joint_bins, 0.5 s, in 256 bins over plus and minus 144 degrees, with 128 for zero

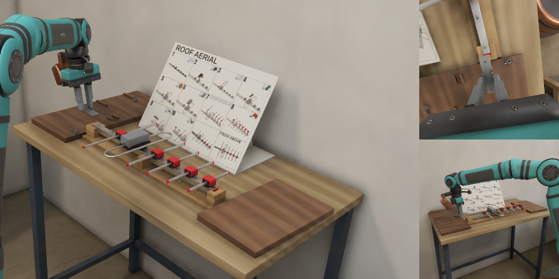R joints -75 15 87 -9 81 -49, 282 697 91, 13 -9 -99, -81 -59 -6, 21. Camera 337 -895 731, 19 89 -42, 98 -18 8

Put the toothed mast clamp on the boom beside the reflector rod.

132 124 134 128 125 124 23
